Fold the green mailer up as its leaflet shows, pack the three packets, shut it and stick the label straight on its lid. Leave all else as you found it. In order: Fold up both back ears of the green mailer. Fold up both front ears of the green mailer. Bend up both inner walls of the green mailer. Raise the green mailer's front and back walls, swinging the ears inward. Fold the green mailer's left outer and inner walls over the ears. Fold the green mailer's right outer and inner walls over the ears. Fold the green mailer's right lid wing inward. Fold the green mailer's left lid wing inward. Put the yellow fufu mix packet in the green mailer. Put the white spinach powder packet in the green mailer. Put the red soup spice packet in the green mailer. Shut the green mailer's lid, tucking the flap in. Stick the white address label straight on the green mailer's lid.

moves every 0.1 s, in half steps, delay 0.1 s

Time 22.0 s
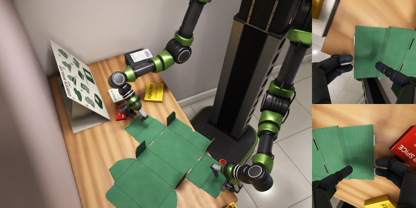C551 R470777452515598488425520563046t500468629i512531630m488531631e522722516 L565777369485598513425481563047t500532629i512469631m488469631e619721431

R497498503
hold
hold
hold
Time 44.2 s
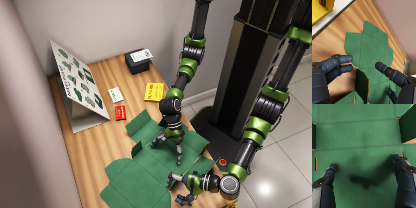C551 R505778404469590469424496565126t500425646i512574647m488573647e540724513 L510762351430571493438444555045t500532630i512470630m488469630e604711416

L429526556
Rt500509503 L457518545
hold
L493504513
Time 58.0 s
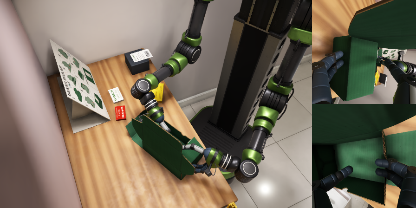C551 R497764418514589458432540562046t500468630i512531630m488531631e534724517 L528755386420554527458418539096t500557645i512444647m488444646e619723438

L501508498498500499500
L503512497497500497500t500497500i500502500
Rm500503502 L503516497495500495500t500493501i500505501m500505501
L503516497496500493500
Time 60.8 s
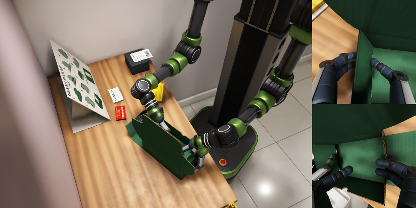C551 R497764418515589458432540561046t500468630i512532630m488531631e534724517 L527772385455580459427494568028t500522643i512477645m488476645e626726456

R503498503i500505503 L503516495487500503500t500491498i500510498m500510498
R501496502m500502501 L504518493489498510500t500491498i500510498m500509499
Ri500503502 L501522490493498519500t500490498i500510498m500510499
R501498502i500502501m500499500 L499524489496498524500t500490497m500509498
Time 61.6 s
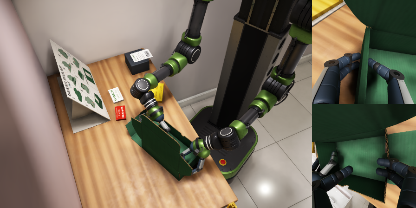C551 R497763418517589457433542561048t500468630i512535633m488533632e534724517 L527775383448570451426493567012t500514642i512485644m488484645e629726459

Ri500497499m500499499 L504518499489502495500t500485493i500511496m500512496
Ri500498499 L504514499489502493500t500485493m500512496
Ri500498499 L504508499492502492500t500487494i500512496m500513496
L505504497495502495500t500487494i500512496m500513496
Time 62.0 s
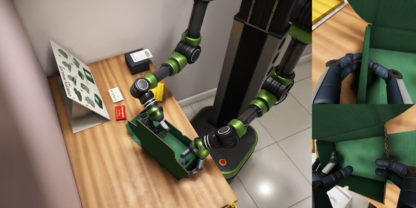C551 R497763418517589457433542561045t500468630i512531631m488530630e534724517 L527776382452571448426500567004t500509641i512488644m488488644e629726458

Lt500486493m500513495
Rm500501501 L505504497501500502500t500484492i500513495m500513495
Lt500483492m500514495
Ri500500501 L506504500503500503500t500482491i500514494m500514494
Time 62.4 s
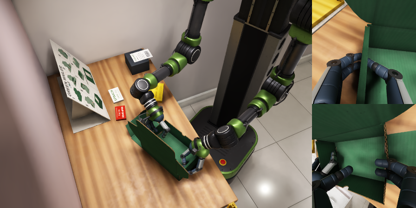C551 R497763418517589457433542561045t500468630i512530630m488530630e534724517 L527776382454571448426502568003t500510641i512489644m488489644e629727458

Ri500501501 L504504499503500503500i500515493m500515493
L504504499t500480490i500516493m500517493
Rm500502501
Lt500479489i500517493m500518492
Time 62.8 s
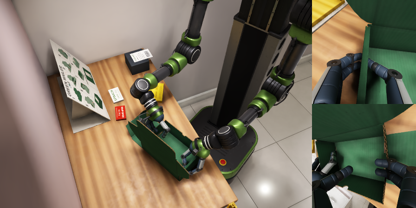C551 R497763418517589457433542561045t500468630i512530631m488530630e534724517 L528775382453572448426501568003t500509642i512489644m488489645e629726458

hold
Lt500478488i500518492m500519491
hold
Ri500501500
L501504498500502500500
L496504493495506497500
Ri500501500 L492510490490508497500
L492520492487508503500
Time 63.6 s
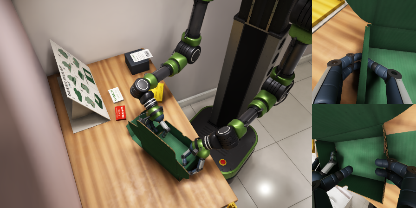C551 R497763418517589457433542561045t500468630i512531631m488531631e534724517 L528775382453571448427501568003t500509642i512489645m488489645e629726458

L495528495486504505500
L499534498
Ri500501501 L501536498
hold
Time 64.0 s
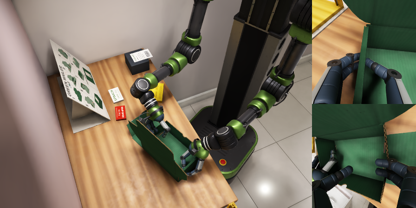C551 R497763418517589457433542561046t500468630i512531630m488531631e534724517 L527776380452569445428505570003t500509642i512489645m488489645e628726457

hold
hold
L502534499
hold
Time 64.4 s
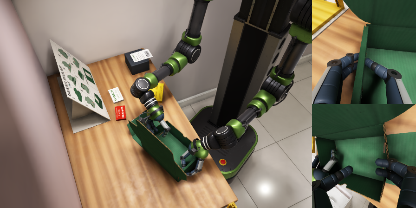C551 R498763419517589457433542561046t500468630i512532631m488531631e534724517 L526776380453568444428507569003t500508642i512489645m488489645e628726457

hold
L502538499t500484492i500515494m500515494
Ri500500499 L502540499t500489495i500511496m500511496
Rm500500499 Lt500492497i500509497m500509497
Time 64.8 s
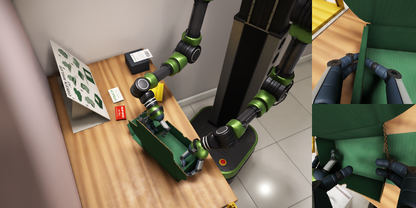C551 R498763419517589457433542561046t500468630i512532631m488531631e534724517 L526776380453568444428507569003t500509642i512489645m488489645e628726457

Rm500500499 Lt500494498i500506498m500506498
Lt500498499i500503499m500503499
Ri500500501 Lt500501500i500501500m500501500
Lt500502500i500499500m500499500
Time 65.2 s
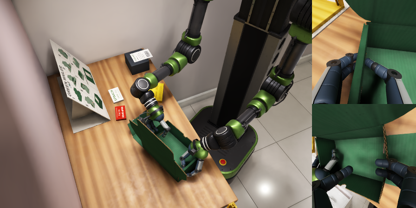C551 R497763419517589457433542561046t500468630i512531630m488531630e534724517 L526777380453568443428507569004t500509642i512487645m488487645e628726457

L502532501t500503500i500498499m500497500
Lt500504501i500497500m500496501
Ri500501501 L504530501t500508502i500494500m500492502
Lt500508503i500494501m500491504
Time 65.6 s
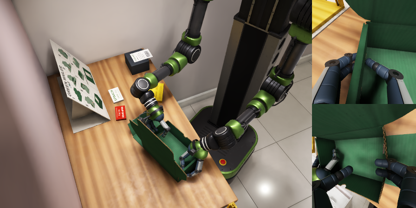C551 R497763419517589457433542561045t500468630i512530630m488531630e534724517 L526777380453567443427508568010t500512642i512485645m488486643e628726457

Ri500502501 Lt500507502m500489505
Lm500488506
Ri500502501 Lt500504501m500486506
Lm500484507
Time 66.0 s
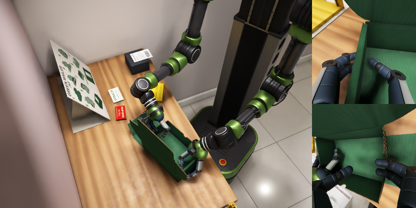C551 R497763419517589457433542561046t500468630i512530630m488531630e534724517 L526777380453567443428508569021t500520644i512479646m488485643e628726457

L506526500503504503500t500509502i500495501m500478507
L506508500508504502500t500518501i500488500m500468505
L506486500515504500500t500519501m500464505
L507464498521502499500t500517500m500464503
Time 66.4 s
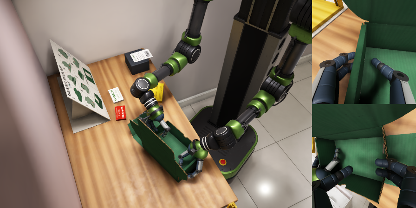C551 R497763419517589457433542561046t500468630i512531631m488531630e534724517 L526777381452568444428507569038t500530646i512472647m488477645e628726457

Rm500500501 L507448498521500497500t500506500i500497500m500472501
L504448499t500497499m500496499
L503466503509500498500t500494500m500514499
Lt500495500m500518499
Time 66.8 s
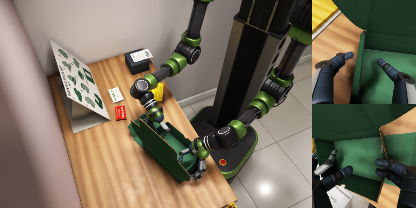C551 R497763418517589457433542561046t500468630i512531631m488531631e534724517 L527771380453574451428501570063t500538645i512467646m488449648e627726456

Lt500497500m500514499
hold
Ri500500499
hold
hold
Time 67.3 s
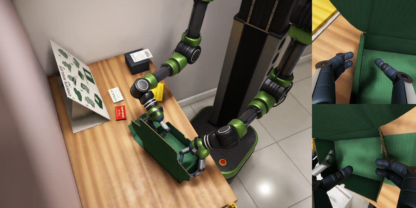C551 R497763418517589457433542561046t500468630i512531631m488531631e534724517 L527770380453574452429500570051t500535645i512467646m488466647e626726456

L501498502
hold
hold
L501500502
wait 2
L502508501499502504500t500492500i500508500m500508500
L501514498500504506500t500499500i500501500m500501500
L499522496500504508500t500495499i500503499m500504499
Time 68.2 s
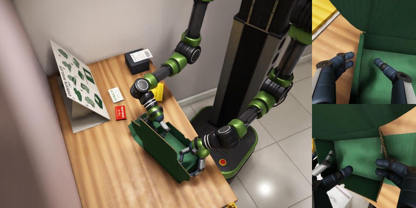C551 R497763418517589457433542561046t500468630i512531630m488531631e534724517 L527770381453574452429500570044t500531645i512471646m488470647e627726456

L498524493500504508500t500495500i500504500m500505500
Rm500499500 L498524493499504510500t500496500m500505500
L498526493499504510500t500496501m500504501
L499528498497504512500t500496500i500504500m500504500
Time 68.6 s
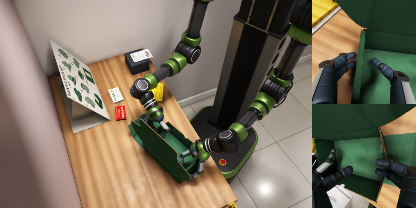C551 R497763418517589457433542561046t500468630i512531630m488531631e534724517 L526774379448572453431497572036t500527645i512474646m488474646e626726455

Ri500499501 L499530498493502513500t500499500i500501500m500501500
L500530500t500495499i500504500m500504499
Rm500501500 L502534501493500504500t500499500i500500501m500501500
Lt500496499i500502499m500503499
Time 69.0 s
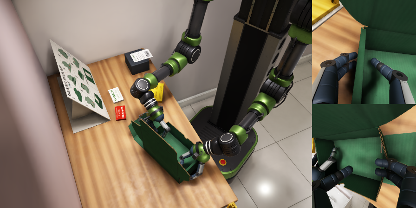C551 R497763418517589457433542561045t500468630i512531631m488530631e534724517 L526776379445569453431495572028t500523645i512477646m488477646e626726455

Lt500500501i500501500m500501500
Lt500498499i500502499m500501500
Lt500495499i500504500m500503500
Lt500501500i500500501m500499501
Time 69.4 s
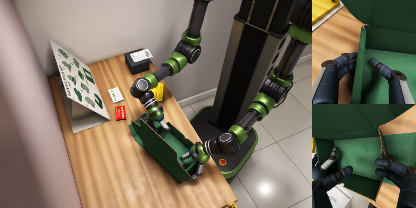C551 R497763418517589457433543561045t500468630i512530631m488531631e534724517 L526776378447569452431497572026t500522645i512478646m488479645e626726455

Li500499501m500499502
L501526504
L501514504
L501498502498502508500t500505501i500495500m500493503
L502486501499504504500t500512500i500488500m500484502
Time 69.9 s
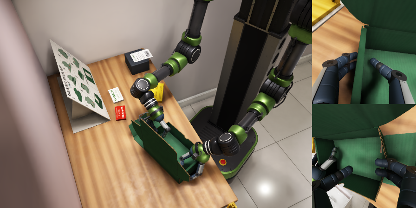C551 R497763418517589457433542561045t500468630i512530631m488531631e534724517 L526776378447570452431497572026t500522645i512479647m488480646e626726455

Ri500501499 L505474495501504498500t500511500m500482502
L508462492503502490500m500483501
L509456490504502486500m500495499
Ri500501500 L508466494m500503499
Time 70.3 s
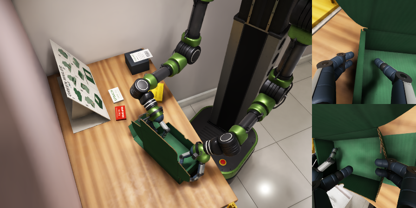C551 R497764418517589457433542561045t500468630i512531630m488531631e534724517 L526774378447571453432498573051t500533645i512468647m488463648e626726455

L505480497502500492500m500505499
hold
L502496501
hold
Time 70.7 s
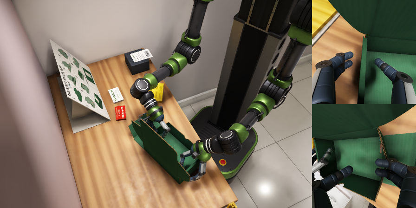C551 R497764418517589457433542561046t500468630i512531630m488531631e534724517 L527770377451574455432500574051t500534645i512467647m488466647e625726453

Lm500501500
R502498501 L502494501t500504500i500496500m500496500
R501486502 L501472502505500495500t500505500i500495500
R501470504t500504500i500496500m500496500 L501448504511500489500
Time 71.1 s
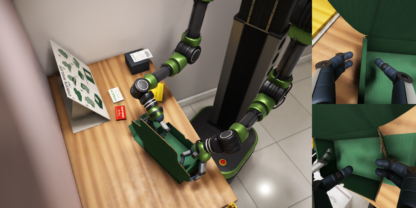C551 R497763418517589457433542561046t500468630i512531630m488531631e534724517 L527770377451575455432500574054t500536645i512465647m488465647e625726453

R497450512t500512500i500488500m500488500 L489426520518500478500
R488440522t500512500m500488500 L473420540520500470500
R465450547497502495500t500505500i500496500m500496500 L452442566520498464500
R439470573496504491500t500506497i500496499m500496498 L437478583518498463500
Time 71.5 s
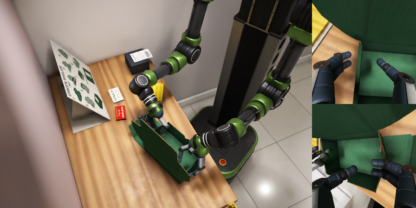C551 R496757420517589457433542561025t500479630i512521630m488521631e534724518 L525760380460583462432501574059t500539645i512462647m488463647e621725450

R420492593495506486500t500503500i500497500m500496500 L444534572513498473500
R407508602494506484500t500505498i500497499m500496499 L460580551
R405520603494506482500t500511494i500492496m500491496 L480606528504500493500
R406530599494506482500t500501500i500499500m500499500 L495624517m500507502
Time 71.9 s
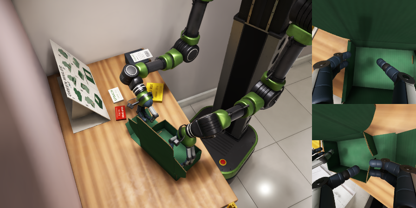C551 R485755433522586454438549561017t500484628i512518629m488517630e532724520 L517760390472589464432508573064t500539645i512462647m488452644e613724447

R499502496500500500500t500504498i500495499m500496499 L499504496500500500500t500502500i500498500
Rt500507497i500493498m500493498 L500496494505500503500m500525507
Rt500509495i500491497m500492497 L495472488m500541508
Lm500538503
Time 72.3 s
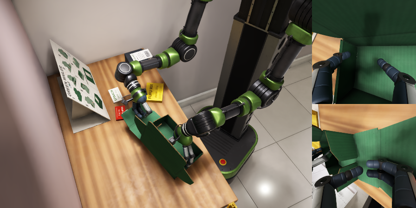C551 R481756436523585453439551561002t500492624i512511627m488510627e529724521 L515762390477589460433515572070t500540645i512461647m488445645e611723447

Rt500502499m500498499 L504500501506500508500m500530500
Lm500523499
L504508501
L504506499m500505500
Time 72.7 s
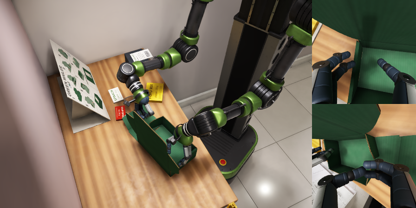C551 R483755435522585453439550561000t500495622i512507626m488507626e530724521 L515760390475589462432512573056t500541645i512461647m488475646e611723447

L504504499m500499501
L504502499m500495501
L504500499m500492502
Rt500487508i500509505m500510505 Lm500490502
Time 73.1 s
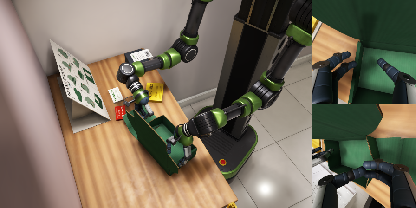C551 R483755435523585453439550561000t500495622i512507626m488507626e530724521 L515760390474589462432511573055t500541645i512461647m488476646e611723447

Ri500510505 Lm500488501
Lm500489500
Lm500490500
Rt500498500 Lm500492500
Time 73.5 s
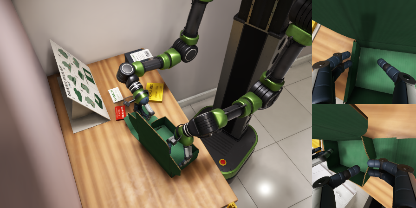C551 R483755435523585453439550561016t500483630i512516630m488516631e530724521 L515760390474589463432510573062t500541645i512461647m488463647e611723447

Rm500501500
Lm500496500
Lt500499500i500501500
L502488501t500495500i500504500m500504500
L502474501t500493499i500506499m500507499
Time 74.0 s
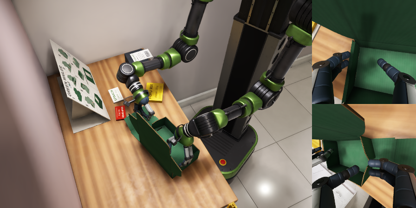C551 R483755435523585453439550561018t500482630i512517631m488517631e530724521 L515760389474589463432510573065t500541645i512461647m488457647e612723447

L502458501t500492499i500506499m500508499
L501450502t500503500i500498500m500502500
L493458517502504501500t500505501
L485476533506508502500
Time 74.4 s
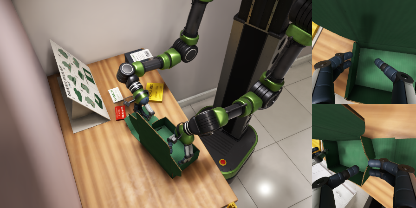C551 R483755435523585453439550561018t500482629i512517631m488517631e530724521 L515755389473589463432510573052t500534645i512466646m488463646e611723446

L479514542510510503500
L479552542510510503500
L484586531
Rt500498500i500503500m500503500 L491604518
